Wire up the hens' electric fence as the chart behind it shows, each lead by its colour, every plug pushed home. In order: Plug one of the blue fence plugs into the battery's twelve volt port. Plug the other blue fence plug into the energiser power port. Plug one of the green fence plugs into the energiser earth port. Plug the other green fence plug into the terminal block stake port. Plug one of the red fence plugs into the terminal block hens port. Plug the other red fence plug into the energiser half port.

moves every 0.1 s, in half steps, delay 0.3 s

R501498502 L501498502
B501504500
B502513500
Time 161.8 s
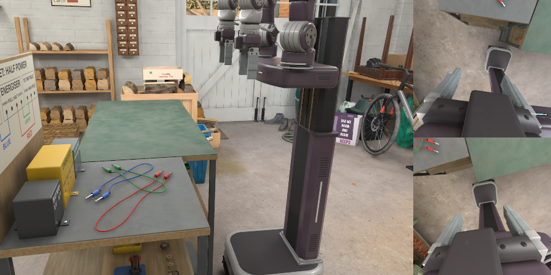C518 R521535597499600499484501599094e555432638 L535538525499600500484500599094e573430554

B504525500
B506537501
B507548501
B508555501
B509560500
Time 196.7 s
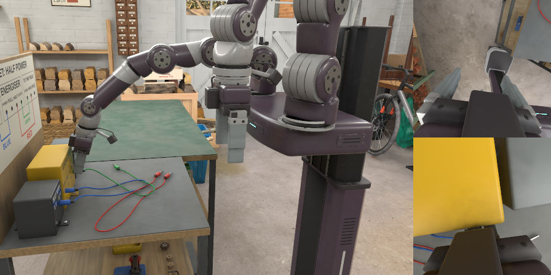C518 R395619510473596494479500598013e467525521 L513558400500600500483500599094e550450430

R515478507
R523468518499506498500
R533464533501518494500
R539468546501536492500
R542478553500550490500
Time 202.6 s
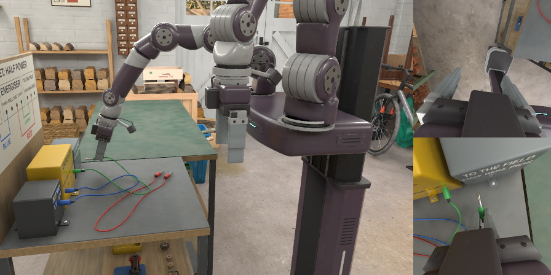C518 R404617531468594493480500598013e470511534 L513558400499600500483500599094e550450430

R493500497
R497498500
hold
hold
R500498500
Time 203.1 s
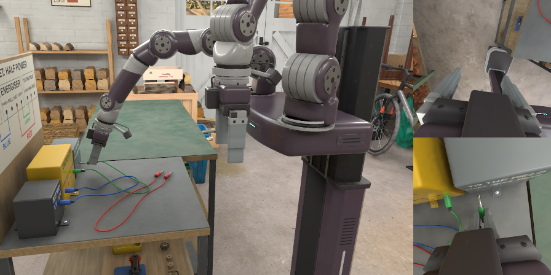C518 R400619530466594493479500598013e469515533 L513558400500600500483500599094e550450430

R494496499500498500500
R490496497
R489498498
R492500499
R492496499
R489496498
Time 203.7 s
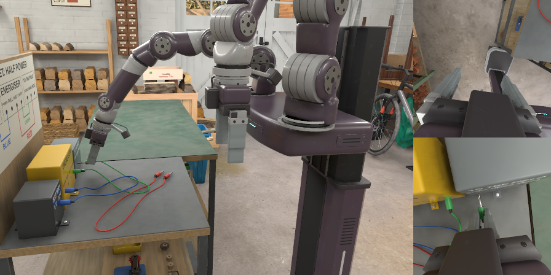C518 R399618529466594493478500598013e468516533 L513558400500600500483500599094e550450430

R489498498
R489498498
R489498498
R486498498
R483498497
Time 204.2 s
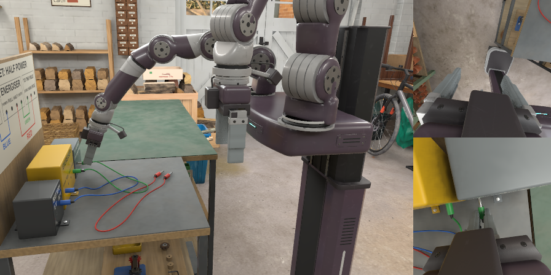C518 R396618529466594493478500598013e468519533 L513558400499600500483500599094e550450430

R482496495
R483496497
R481496497
R478496496500500503500
R475494496
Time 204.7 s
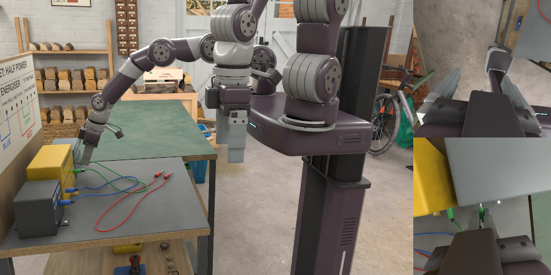C518 R394619528467594493479500598013e467522532 L513558400499600500483500599094e550450430

R472494495
R475494496501500504500
R482494495500500503500
R488494496
R492494499501500504500
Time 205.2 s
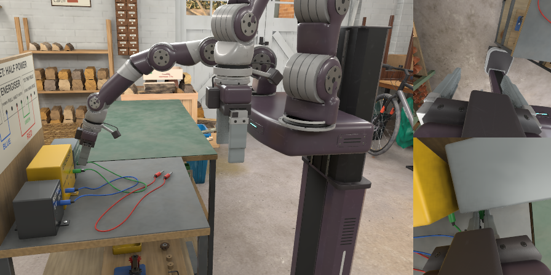C518 R391619528469595493478500598013e467525532 L513558400499600500483500599094e550450430

hold
hold
hold
R496494498500498503515
R502492499
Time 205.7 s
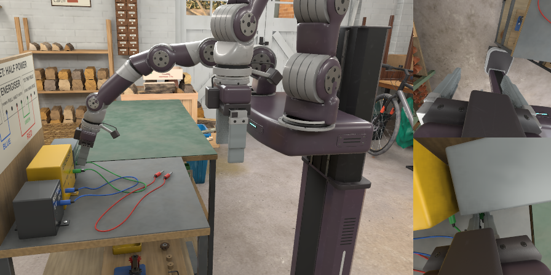C518 R391619528469595493478500598013e467525532 L513558400499600500483500599094e550450430

R510488500
R519480503500502500500
R536472502500508497500
R554468501501514494500
R563474500502528489500
